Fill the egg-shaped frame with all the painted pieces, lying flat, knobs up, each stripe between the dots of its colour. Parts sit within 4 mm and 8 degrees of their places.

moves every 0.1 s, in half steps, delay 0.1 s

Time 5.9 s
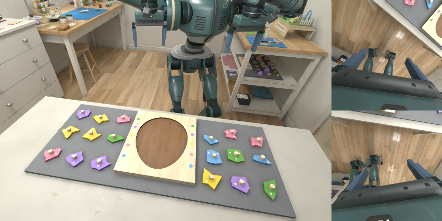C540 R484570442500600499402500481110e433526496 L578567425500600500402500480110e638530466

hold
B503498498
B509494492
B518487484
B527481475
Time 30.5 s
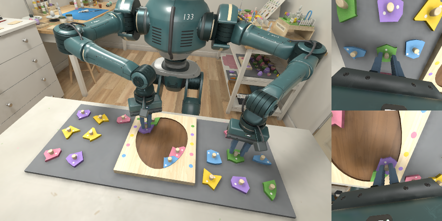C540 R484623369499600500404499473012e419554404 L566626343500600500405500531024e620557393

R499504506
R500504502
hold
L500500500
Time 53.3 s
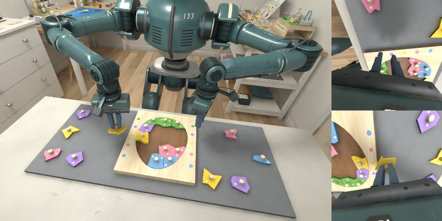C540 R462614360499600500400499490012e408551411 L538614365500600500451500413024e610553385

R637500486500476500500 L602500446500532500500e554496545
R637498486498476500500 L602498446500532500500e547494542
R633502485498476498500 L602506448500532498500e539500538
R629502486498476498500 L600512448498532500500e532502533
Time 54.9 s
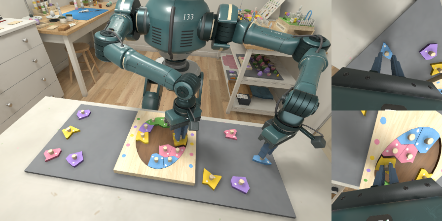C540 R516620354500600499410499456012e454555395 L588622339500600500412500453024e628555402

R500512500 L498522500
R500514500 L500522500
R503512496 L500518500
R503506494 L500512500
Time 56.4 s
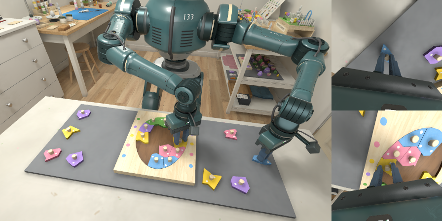C540 R516624353499600499410499457024e456557395 L588627339500600500412500453013e628556401

hold
R498488500 L498484500
R496466499 L496458499
R480452506500506500500 L480440500500506500500
R456454518500516500500 L449442500500514500500
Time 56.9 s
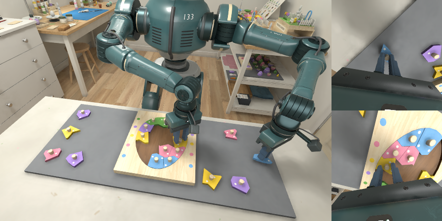C540 R516622353499600500410499457024e455556395 L588625339500600500412500453012e628555401

R423466528500524500500 L413458499500520500500
R397480539500526500500 L382476500502522498500e448488443
R381492544502528500500 L366490499502522500500e431492436
R374500549502528500500 L360496499500522500500e419498435
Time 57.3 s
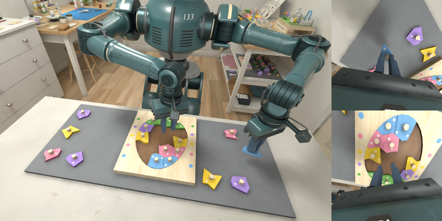C540 R505614357499600499405499468024e438550397 L575615339500600500407500463012e622553394

R374502549502528500500 L360502499500522500500e412500438
R374500549502528500500 L358502499500524500500
R374500549502528500500 L358500499500524502500
R374502549502528500500 L357500501500524502500
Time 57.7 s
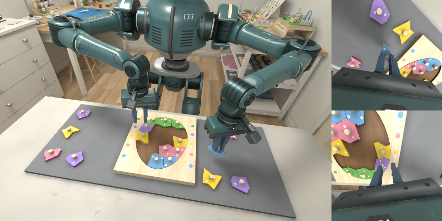C540 R476613368500600499400499490024e413549408 L542614338501600501402501480012e603552381

R376502550500528500500 L358500499498524502500
R377500548500528500500 L358500499498522502500
R377504548502528500500 L362500498500522502500
R375510547502528502500 L366500499500524500500
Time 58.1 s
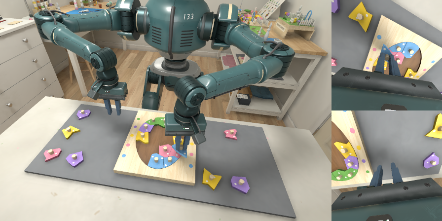C540 R453613377500600499400500508024e393549427 L516614338500600500400500495012e578554373

R377520548502526502500 L386506500498522500500
R383528545500526500500 L416514500498518502500
R403530538500526500500 L454524497500512502500
R429526529502522502500 L480534498
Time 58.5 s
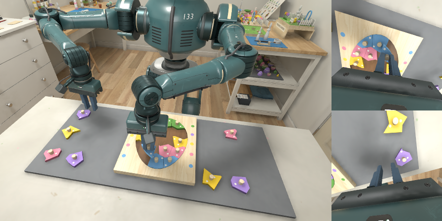C540 R424617388500600500405500530024e382552449 L488616338500600500401500512012e554555374

R458518516502514502500 L496532499
R480508506
R496500501500502500500
hold
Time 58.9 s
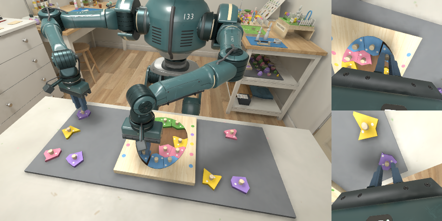C540 R414621393499600500408499540024e379553457 L486621338500600500401500515012e551558375

R500500498
R500504498 L500502498
R500510500 L502504498
R500516500 L502508500500502500500
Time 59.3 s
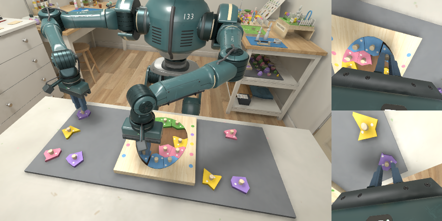C540 R414621392499600500409499541024e379553457 L486621338500600500401500515012e551558375

R500522500 L502512500
R500522500e501498496 L500514498e500504502
R500518500 L502510492500498500500
R500510500 L502508492
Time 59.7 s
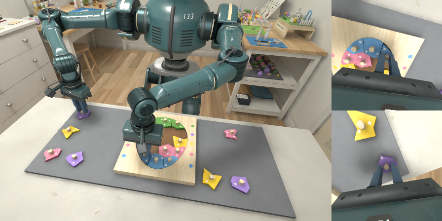C540 R414625393499600501409499541024e380554457 L486623338500600500401500516012e551559375

hold
L500504500
hold
hold
R500500498500500500476 L500500500500498500512
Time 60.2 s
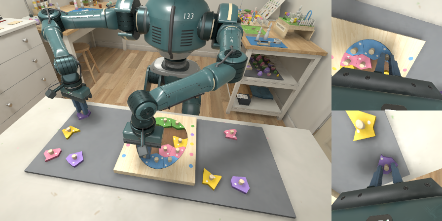C540 R414627393499600500409499541024e380554456 L487625337500600500401500515012e551560375

hold
R500500500
hold
hold
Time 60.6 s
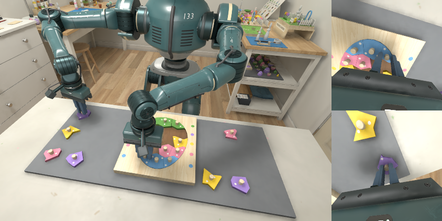C540 R414626392499600500409499541012e380554456 L487625337500600500401500514024e551560375

hold
R500484500 L500488500
R502458498500498500500 L502466498
R520442494500490500500 L511452496500502500500
R548444485500476500500 L528454491500504500500
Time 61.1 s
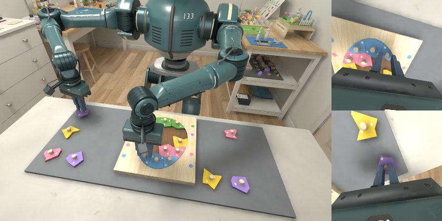C540 R414621392499600500408499540012e379553457 L487620336500600500401500514024e551558375

R580458475500464500500 L545466486500506500500
R608476466500458500500e530488410 L561482481500506500500
R625490463500456500500e546486391 L570492477500506500500
R632498460500456498500e556492387 L574500476500506500500
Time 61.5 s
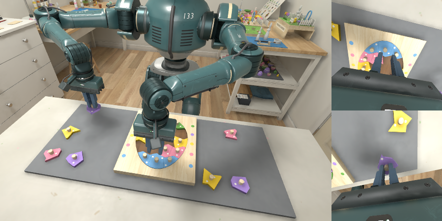C540 R433613387499600500401499515012e383550446 L497614333500600500402500518024e559554373

R632500460500456498500e568496389 L574500478500506500500
R634500461500456498500 L572498477500506500500
R632502460498456500500 L574502476500506498500
R632500458498456500500 L574500476500506498500
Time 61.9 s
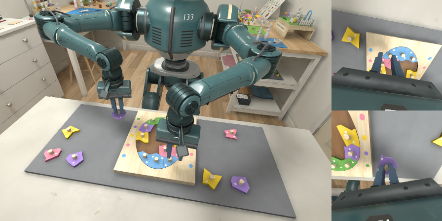C540 R457613380499600501401499487012e397549422 L511614329499600500402499522024e572554373

R630500460498456498500 L574504476500506500500
R628502461500456498500 L572510475500506500500
R608506468500460500500 L572520477500508500500
R578514476498466500500 L569530479500508500500
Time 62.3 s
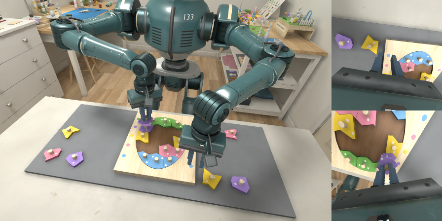C540 R487614370499600500412500453012e418550405 L528615324500600500404500527024e582554374

R545524486498478498500 L559532481500506500500
R518534493498490498500e518510491 L541526486
R502530498e509506498 L524518492500502500500
R498516500500500500500e500504500 L511508496
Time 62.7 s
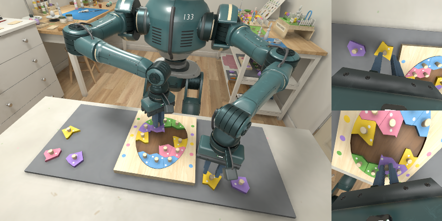C540 R496618368500600500419499441012e429553400 L538621320500600500405500530024e588557375

Re500504500
R500500500
hold
hold
R500502500500498500500 L500506502
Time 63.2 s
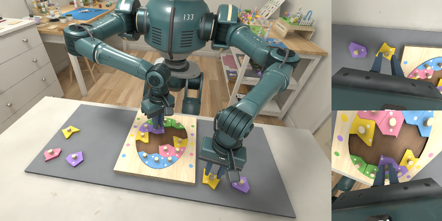C540 R495620368500600500419499441012e429553400 L540622320500600500405500531024e589558376

R500506500 L500514502
R500510500500498500500 L500520502
R500514500 L500522500
R500512502 L500520500
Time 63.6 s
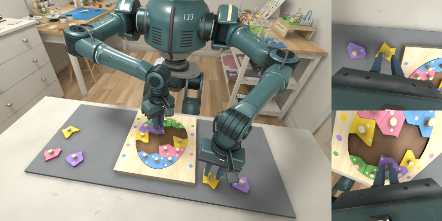C540 R495621368499600500420499440012e429554400 L539624320500600500405500531024e589559376

R499508506500498500500 L500516500
R497504506 L500508500
R498504502
R500504502
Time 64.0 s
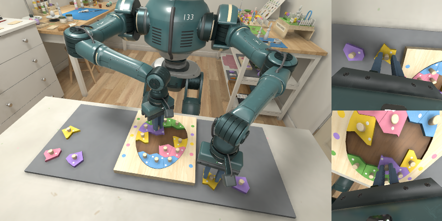C540 R495623368500600500420499439012e429555400 L539627320500600500405500531024e588560376

hold
hold
R500500502500500500512 L500500500500500500476
hold
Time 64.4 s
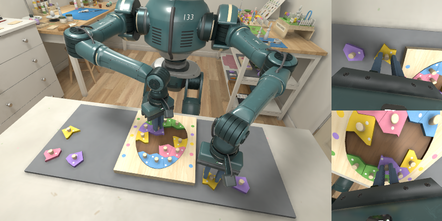C540 R495624368500600499420499439012e429555400 L539627320500600500405500531024e588560376

hold
hold
R500496500 L500496500
R498478500 L498472500
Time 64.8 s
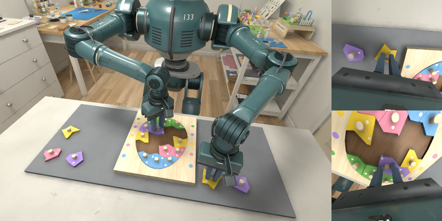C540 R495624369500600499420499439024e429555400 L539627320500600500405500531013e588560376

R492458498500504500500 L495446503500498500500e504464499
R466452497500512500500 L478438518500492500500e502462498
R433460499500522500500 L458448537500488500500
R397476496500528500500 L436468555500484498500
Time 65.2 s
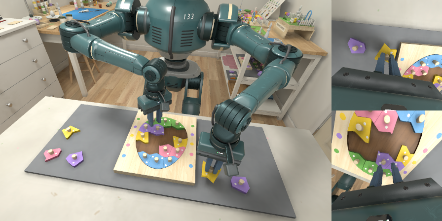C540 R491616368499600500417499444024e426551401 L537618323500600500404500527013e589555376

R376488497500532500500 L420484566500482498500
R364496496502532500500 L413496573502482500500
R360498497502532500500 L413498573502482500500
R360500497500532500500 L412500575500480500500
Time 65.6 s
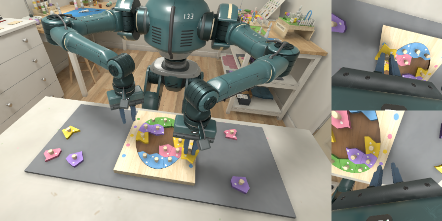C540 R465613368500600500407500464024e408549411 L520614336500600500401500515013e585553375

R362502498500532502500 L410500574500480500500
R362508498500532502500 L415502571500482502500
R362516496500534502500 L422504566502482500500
R364524496500534500500 L439510551502484500500
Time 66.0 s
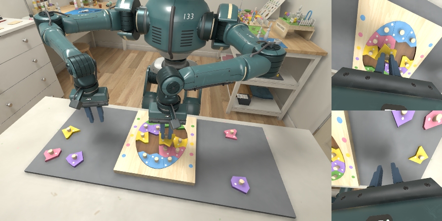C540 R436614367500600500401500487024e393550426 L502615351500600499400500502013e575553373

R374530496502532500500e473508544 L456518536500488500500
R403528498502526502500e484506530 L481530517500492502500
R437522498500520502500e491504517 L495534505
R467512500500512502500 L502524500
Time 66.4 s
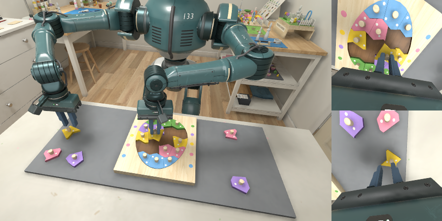C540 R414619367500600501400500506024e387552436 L494618357500600500400500494013e567555373

L500508500
L500502500
hold
hold
hold
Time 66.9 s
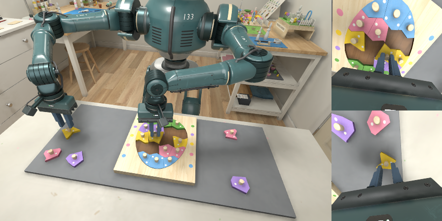C540 R410621367499600500401499512024e387552437 L494621357500600500400500494013e567557373

R502500498
hold
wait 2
R500506498 L502502500
R500514498 L502506500
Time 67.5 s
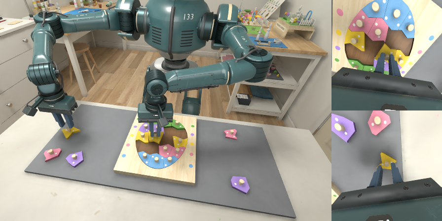C540 R410621367499600500401499512024e387552436 L494621357500600500400500494013e567557373

R500522500 L502512500
R500524500 L500514500
R500520500 L497512504500502500500
R500514500 L493508505500506500500
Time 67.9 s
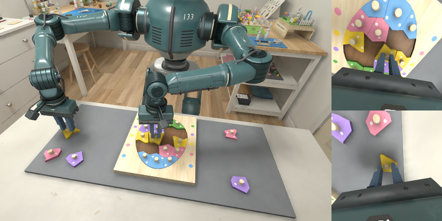C540 R410625366499600500401499512024e387554436 L495623358500600500400500494013e568558373

R500508500 L493506505
R500504500 L498504502
hold
hold
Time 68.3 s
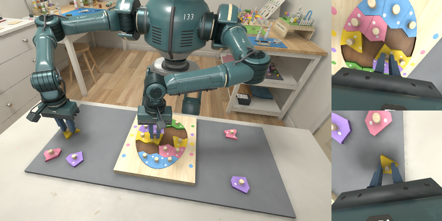C540 R410627366499600500401499512024e387555435 L494625358500600500400500497013e567559373

hold
hold
hold
R498500502
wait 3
R500500500500500500476 L498500502500500500512
hold
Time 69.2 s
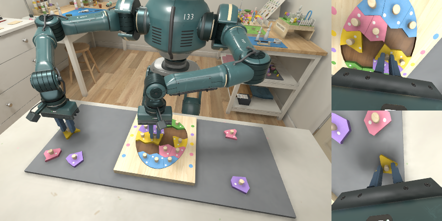C540 R410627367499600500401499512024e387555436 L494625358500600500400500496013e567559373

hold
hold
hold
hold
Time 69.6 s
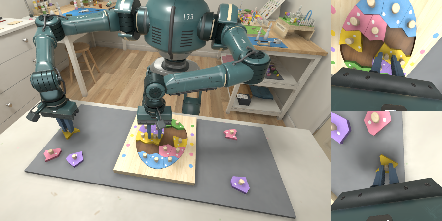C540 R410627367499600500401499512012e387555436 L494625358500600500400500496025e566559373

R500486500 L502488498
R502458498500502500500 L502466498
R519440498498510500500 L514452501500506500500
R548442493500520500500 L534454504500512500500
R581460491500530500500 L558468507500516500500
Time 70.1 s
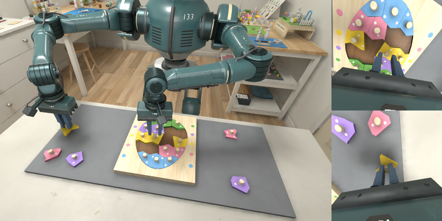C540 R410621366499600500401499513012e387552436 L494620358500600500400500497025e568556373

R609476486500534500500 L578482509500520500500
R623490485500538500500e543490437 L588492511500522500500
R632498483500538500500e552492431 L591496512500522500500
R634500483500538500500e558494432 L593500512500520498500
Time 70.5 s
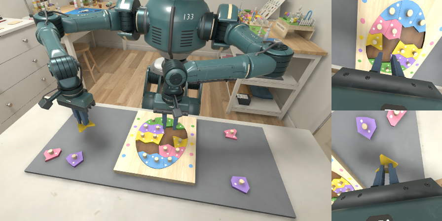C540 R431614364499600500407499537012e393550427 L509614360499600500401499511025e583553374

R631502485500538498500e566500431 L593502512500520498500
R631500485500538498500e574500433 L591500512502520498500
R631500485500538500500e579500438 L591500512502520500500
R632500483498538500500 L593500512500522500500
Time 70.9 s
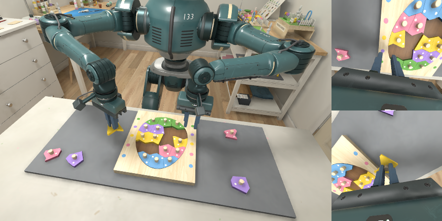C540 R459614360500600501421499561012e407549412 L528614363500600500403500526025e601553380

R632500483498538500500 L593502512500522500500
R627500484500538500500 L591504512500520498500e575496555
R623500485500538500500 L591512512500520498500e570498558
R606506488498536500500 L591520512500522500500e565502563
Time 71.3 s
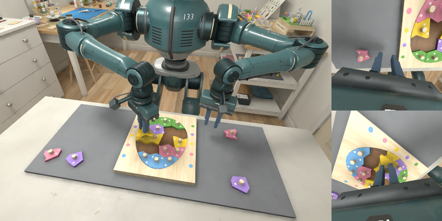C540 R486614357499600501440499580012e427550401 L548614365500600500409500540025e618552391

R579514491498530500500 L588528511500522500500
R544524492498520500500 L573530510500518500500
R517532497 L553526508500516498500
R502530500500502498500 L532518504500510498500
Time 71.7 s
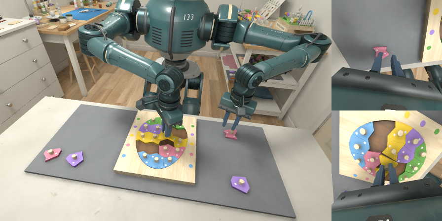C540 R503616355499600501457499590012e442552396 L564619368499600500415500552025e630554404

hold
L504502501500502500500
L500500500
hold
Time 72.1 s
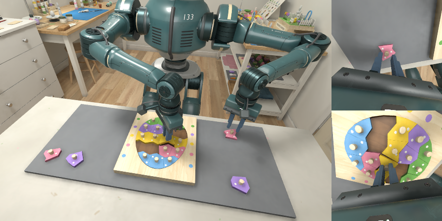C540 R504620355500600501459499591012e443554396 L570622369500600500418500558025e633554408

R500502498500502500500 L498504498
R500502498500508500500 L500510498
R500504498500510500500 L500516500
R500506500 L500520500
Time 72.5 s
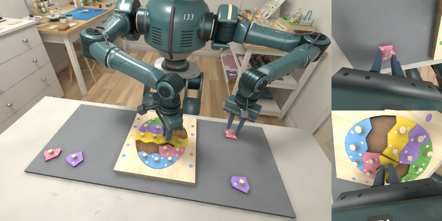C540 R504621355500600501461499592012e443554396 L570623368500600500419500558025e632554407

R500508500 L500522500
R500510500 L500520500
R500510498 L500512500
R500510498
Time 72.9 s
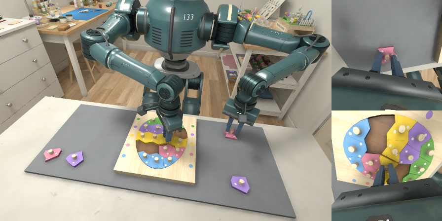C540 R504622355500600501464499593012e443555396 L570627368500600500419500558025e632556407

R500508498
R500506498
hold
hold
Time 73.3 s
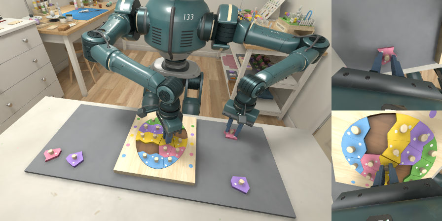C540 R504624354500600501463499593012e444556396 L570628368500600500419500558025e632556407

hold
R498500500500500500512 L500500500500500500476
hold
hold
hold
